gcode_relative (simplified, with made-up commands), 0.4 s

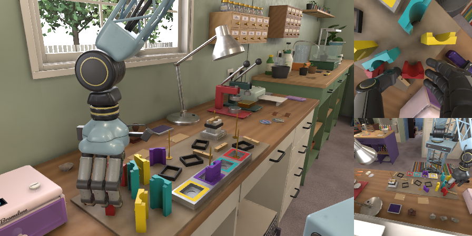R 562 386 67, -2 1 -100, -87 49 2, 60, tips 0 -43 176, 30 40 178, 0 41 178, -30 40 178. Camera 32 463 415, 86 -40 -32, -42 -91 1

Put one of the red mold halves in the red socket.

G91 G1 X0.2 Y-0.4 Z-3.3 A0.0 B0.0 C0.0 S32.6
M100 (thumb) 0.0 12.5 0.1
M100 (index) 0.0 -14.1 0.1
M100 (middle) 0.0 -14.0 0.1
M100 (ring) 0.0 -14.1 0.1
